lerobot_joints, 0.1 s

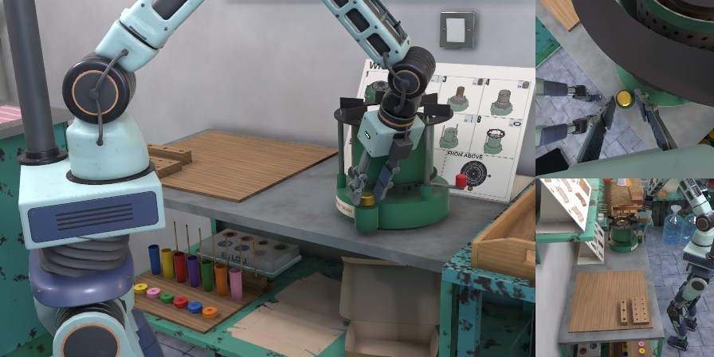R joints 14 42 -4 99 34 57 -138, 505 -15 952, -6 47 -88, 99 12 0, 43. Torso joints 426. Base. Camera -43 -1182 1408, 27 91 -31, 95 -30 -5
{"j1.pos": 14.0, "j2.pos": 41.6, "j3.pos": -3.6, "j4.pos": 99.2, "j5.pos": 34.4, "j6.pos": 56.9, "j7.pos": -137.7, "grip.pos": 31, "t1.pos": 426.5, "forward.pos": 0.0, "left.pos": 0.0, "turn_left.pos": 0.0}

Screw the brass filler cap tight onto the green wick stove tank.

{"j1.pos": 13.9, "j2.pos": 42.1, "j3.pos": -3.6, "j4.pos": 98.5, "j5.pos": 33.9, "j6.pos": 57.5, "j7.pos": -138.0, "grip.pos": 20, "t1.pos": 426.5, "forward.pos": -0.1, "left.pos": 0.1, "turn_left.pos": 0.0}
